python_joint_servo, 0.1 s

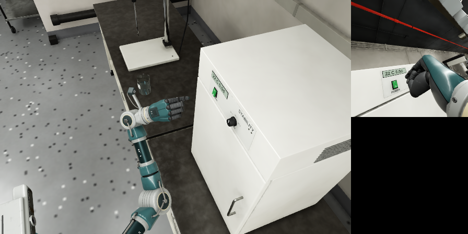R joints 74 7 -39 75 -74 -92 91, 678 -189 1581, 72 -70 1, -46 -46 76, 0, tips 21 44 80, 18 47 124, 6 43 74, -10 40 66, -22 38 60. Torso joints 878. Camera 71 -424 2266, 58 26 -77, 42 -91 0
arm.servo_j([1.293, 0.115, -0.687, 1.309, -1.298, -1.604, 1.582])
arm.gripper.move(0.000)
arm.move_thumb(0.021, 0.044, 0.080)
arm.move_index(0.018, 0.047, 0.124)
arm.move_middle(0.006, 0.043, 0.074)
arm.move_ring(-0.010, 0.040, 0.066)
arm.move_little(-0.022, 0.038, 0.060)
torso.move(0.878)

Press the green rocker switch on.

arm.servo_j([1.278, 0.095, -0.700, 1.362, -1.322, -1.641, 1.532])
arm.move_index(0.017, 0.048, 0.124)
arm.move_middle(0.006, 0.043, 0.075)
